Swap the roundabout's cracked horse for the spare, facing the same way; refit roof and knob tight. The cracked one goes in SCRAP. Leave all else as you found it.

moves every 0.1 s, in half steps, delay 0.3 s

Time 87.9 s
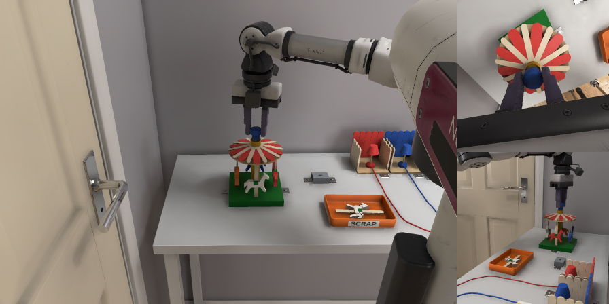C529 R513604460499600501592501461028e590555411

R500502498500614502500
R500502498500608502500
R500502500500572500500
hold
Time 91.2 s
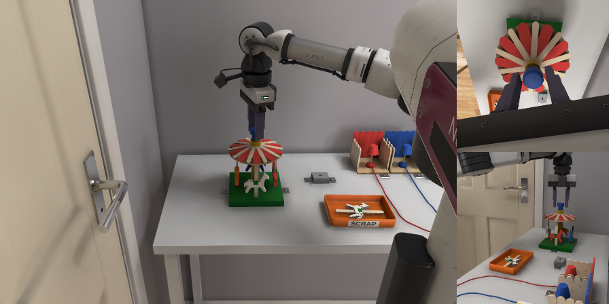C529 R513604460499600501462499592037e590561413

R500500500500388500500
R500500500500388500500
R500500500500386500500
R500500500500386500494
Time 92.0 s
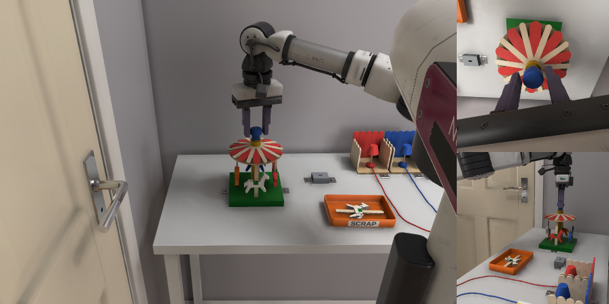C529 R513604460499600501407499463037e590564413

hold
R500500500500502500487
hold
hold
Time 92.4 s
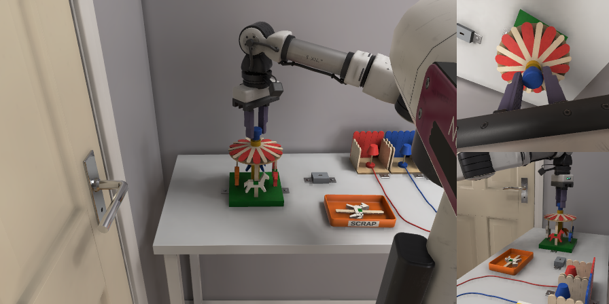C529 R513604460500600501423500436031e589565413

hold
R500500500500524500500
R500500500500564500500
R500500500500598500500
R500500500500610500500
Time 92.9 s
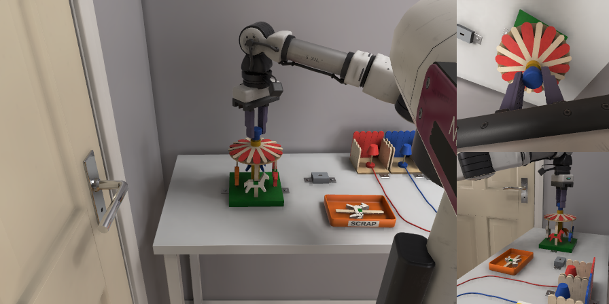C529 R513604460500600501422500437028e589564413

R500500500500612500500
R500500500500612500500e500500500
R500500500500612500500
R500500500500612500500
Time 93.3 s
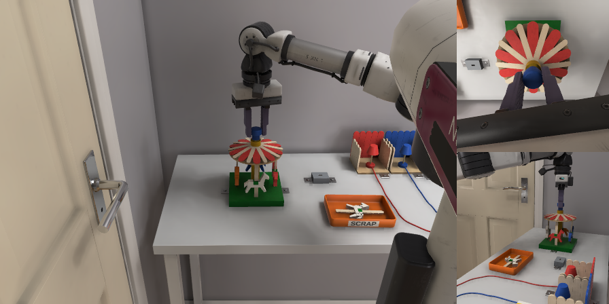C529 R513604460500600500401500488028e590563413

R500500500500612500500
R500500500500612500500
R502500500500612500500
R502500500500612500500
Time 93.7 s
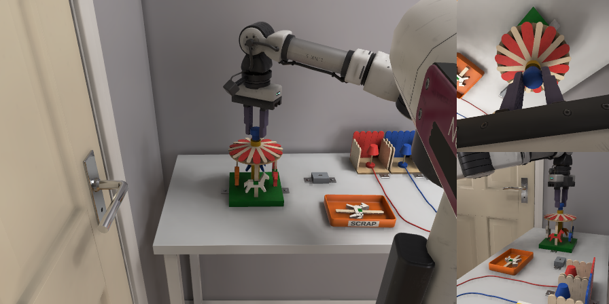C529 R513604460499600500421499561028e590563413

R502500500500612500500
R502500500500614500500
R502500500500614498500
R502500500500612498500
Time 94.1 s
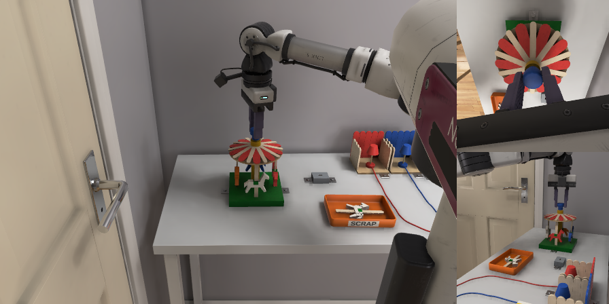C529 R513604460499600500486499599028e590561413

R502500500500612500500
R502500500500612500500
R502500500500612500500
R502500500498612500500e498496500
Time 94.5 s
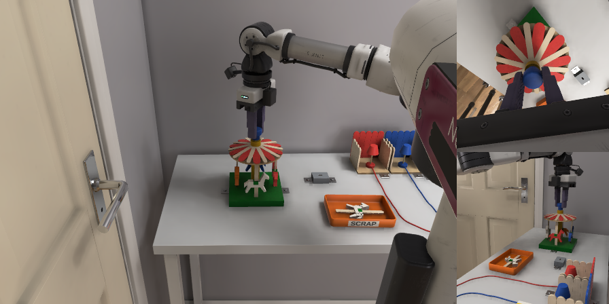C529 R513604460499600501560500580028e590559412

R502500498498612500500
R502500498500612500500
R500500498500612500500
R500500500500612500500
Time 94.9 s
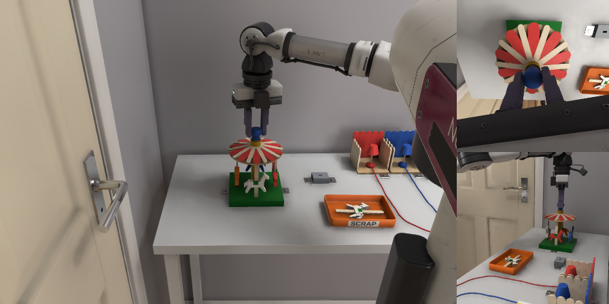C529 R513604460499600501599501515028e590557412

R500500500498612500500
R502500500498612500500
R502500500500614500500
R502500500500614500500
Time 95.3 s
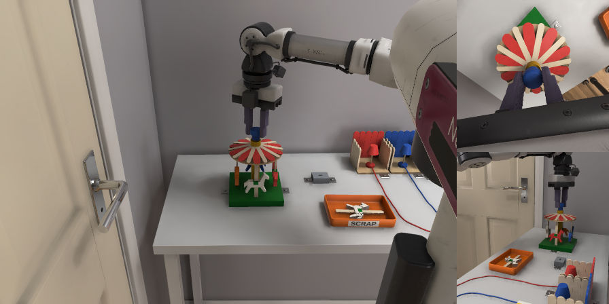C529 R513604460499600501581502442028e590555411

R500500500500590498500
R500500500500548498500
R500500500500514500500
hold
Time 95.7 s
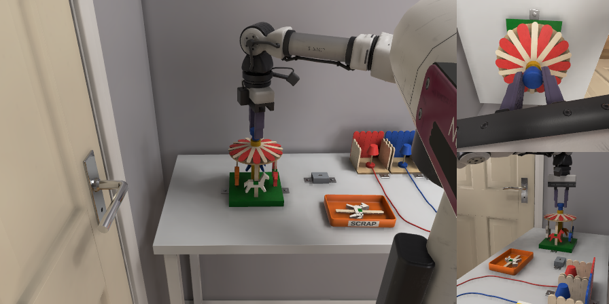C529 R513604460499600501516501401028e590552410

hold
R500500500500500500510
hold
hold
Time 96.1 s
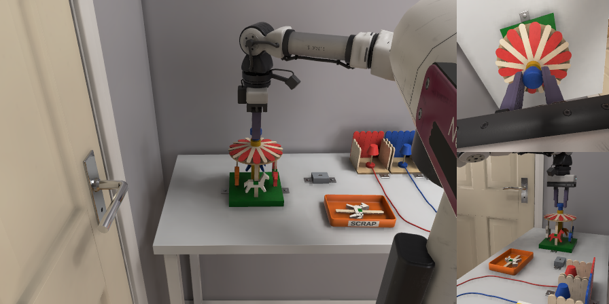C529 R513604460499600501495501400028e590551410

hold
R500500500500492500500
R500500500500456500500
R500500500500416500500
R500500500500394500500
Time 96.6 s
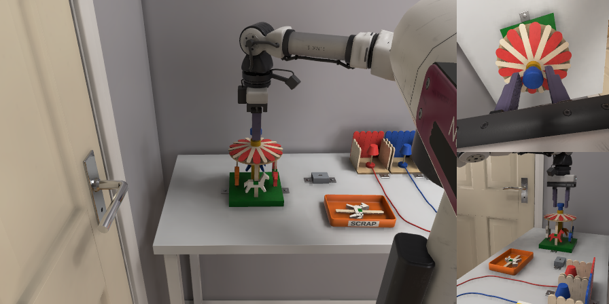C529 R513604460499600501495501400038e590551410

R500502500500388500500
R500500500500388500500
R500500500500388500500
R500500500500388500500
